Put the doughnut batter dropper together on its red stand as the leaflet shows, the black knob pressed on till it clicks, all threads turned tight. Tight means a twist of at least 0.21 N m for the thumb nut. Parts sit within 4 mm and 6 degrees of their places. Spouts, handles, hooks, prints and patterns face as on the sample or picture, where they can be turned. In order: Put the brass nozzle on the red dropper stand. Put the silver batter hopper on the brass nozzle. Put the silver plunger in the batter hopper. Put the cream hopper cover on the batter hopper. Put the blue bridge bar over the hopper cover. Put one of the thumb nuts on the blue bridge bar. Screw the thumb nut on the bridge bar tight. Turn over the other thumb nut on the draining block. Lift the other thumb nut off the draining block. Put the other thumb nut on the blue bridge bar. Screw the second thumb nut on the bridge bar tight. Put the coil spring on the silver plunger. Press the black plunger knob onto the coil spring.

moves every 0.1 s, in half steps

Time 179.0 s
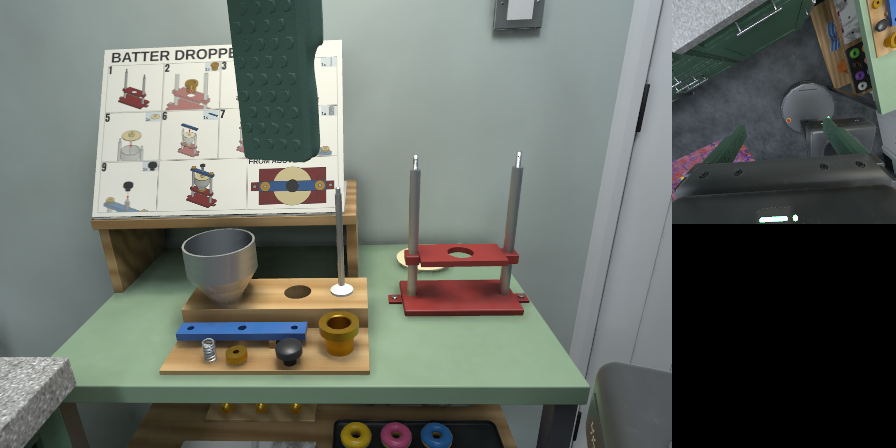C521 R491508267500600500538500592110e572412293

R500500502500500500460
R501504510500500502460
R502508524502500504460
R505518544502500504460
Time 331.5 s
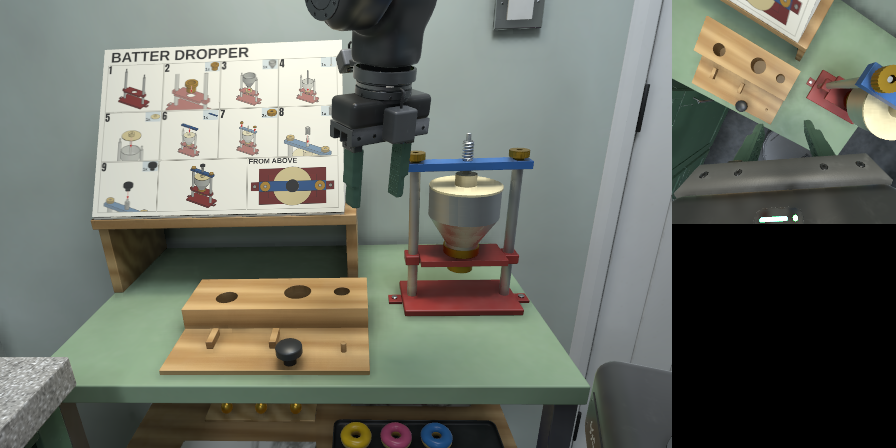C521 R508547384493599514584498554056e544419321

R428564465494492498500
R430566465494492498500
R430568465494490498500
R434570465492490497500
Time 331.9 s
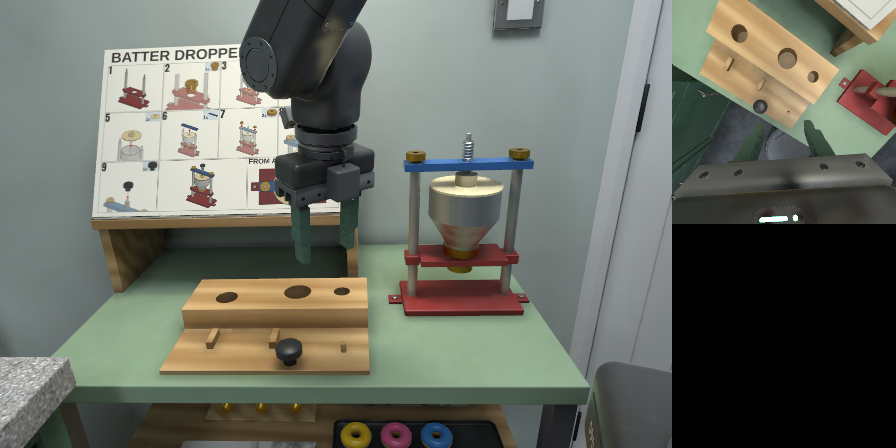C521 R493562376495599509580499560056e527427327

R438572468492490495500
R448572472492488495500
R459568477490486495500
R477554486492488495500
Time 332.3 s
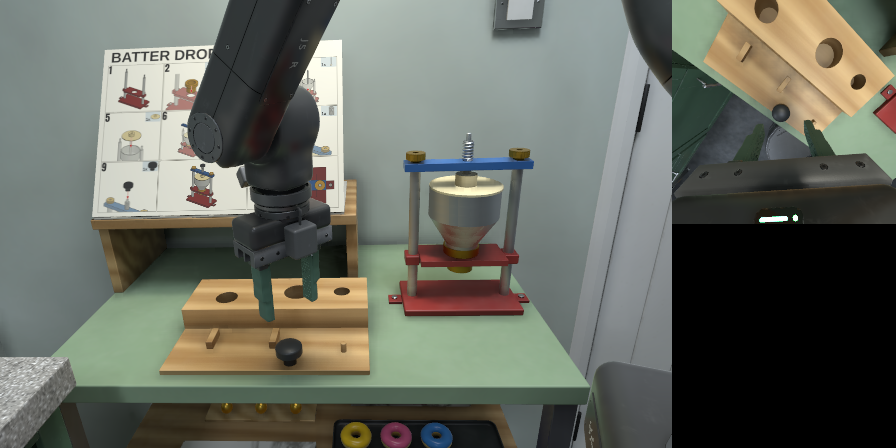C521 R482578371499600502574500567056e511438332

R490536493496492496500
R498516496498496498500
R502504498
hold
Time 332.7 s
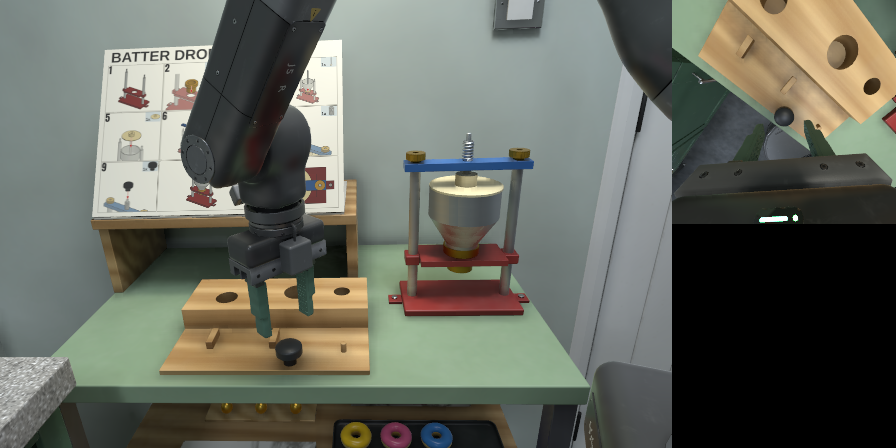C521 R481581371501600500572499569056e507442334

hold
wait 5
R502512500500500502500
R502526500
R500540500
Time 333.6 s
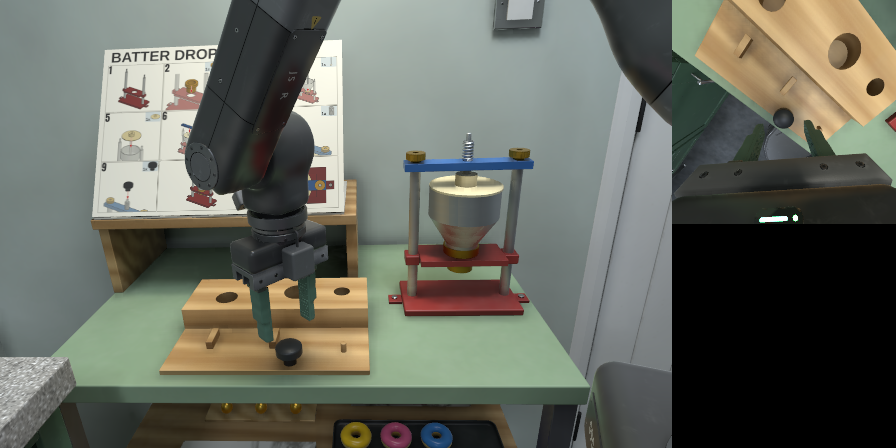C521 R481584371500600500572500569056e506444335

R500548498
R502542498
R502528498
R502514498
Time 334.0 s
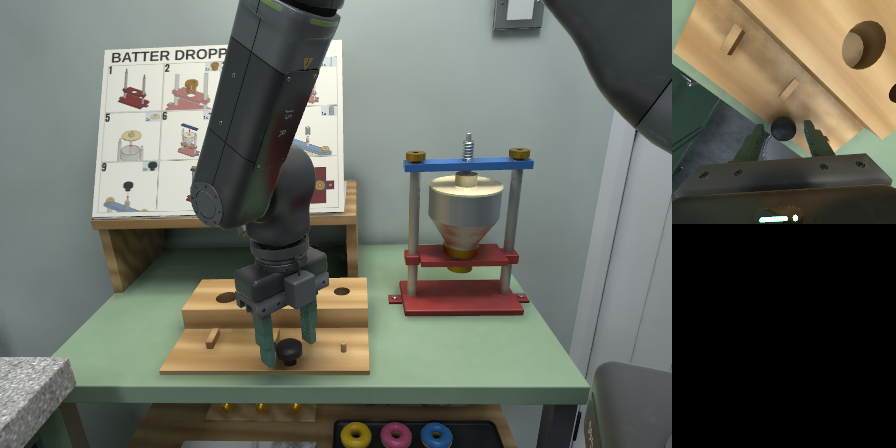C521 R481593371500600500572500569056e501450338

hold
hold
R500498500500500500460
R500498500500500500460
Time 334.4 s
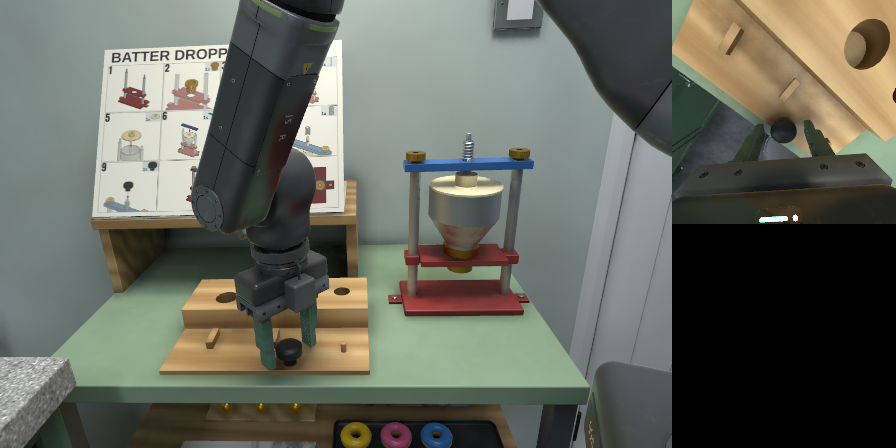C521 R481594371500600500572500569056e501451338

R502498498500500500460
R502498498500500500460
R502498498500500500490
R500500498500500500490
R500498498500500500490
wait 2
R502500500
hold
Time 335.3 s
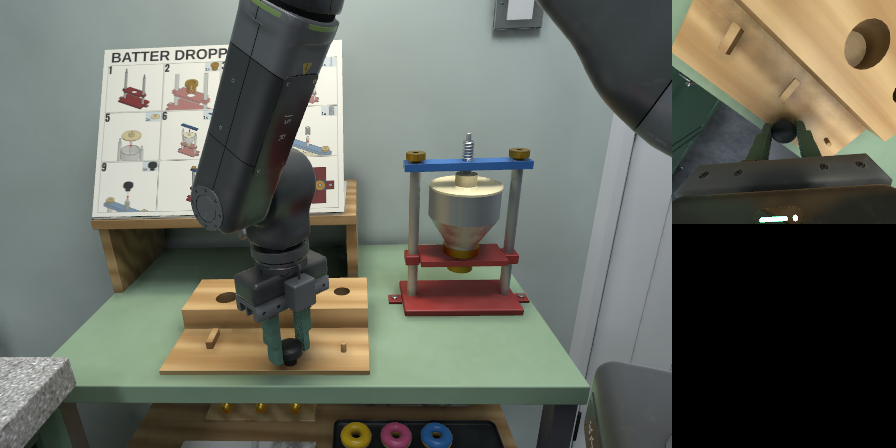C521 R481594371500600500572500569034e501451338

hold
hold
R502484500500502500500
R508466503500506500500
R521444511500510500500
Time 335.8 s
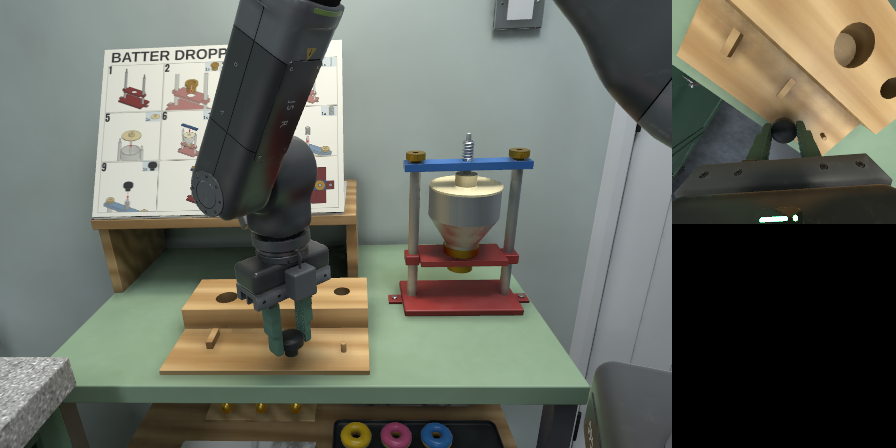C521 R482590372500600500574500568034e503448338

R535426520500512500500
R546416527500512500500
R550412529500510500500
R550412529500508500500
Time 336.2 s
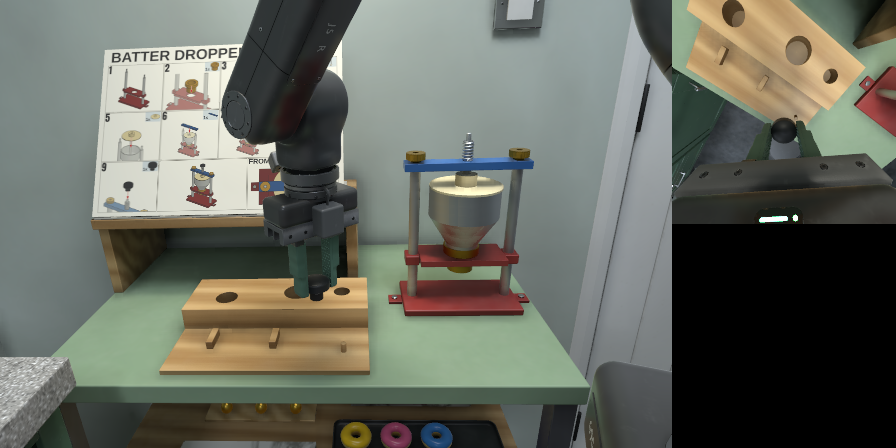C521 R492570378499600500580501560034e517436335

R550414529500506498500
R552414530500506498500
R552412532500506500500
R552412532500508500500
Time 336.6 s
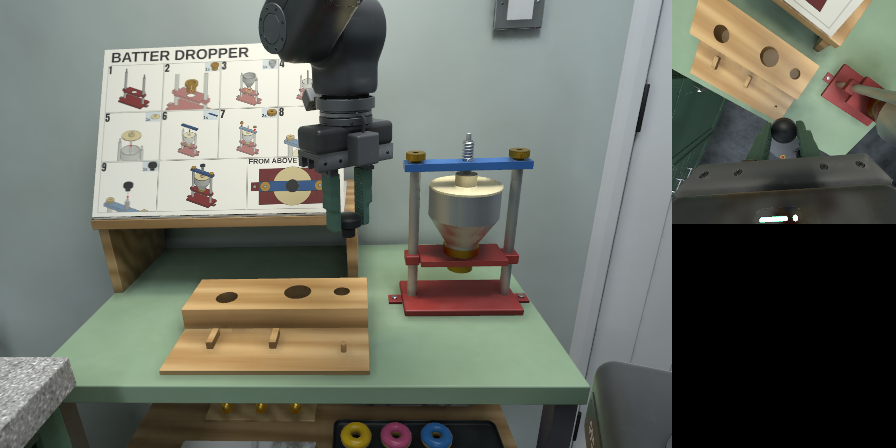C521 R504551385499600500582501557034e533426330

R552414532500508498500
R554416532500508498500
R556418532500508500500
R558420534502508500500
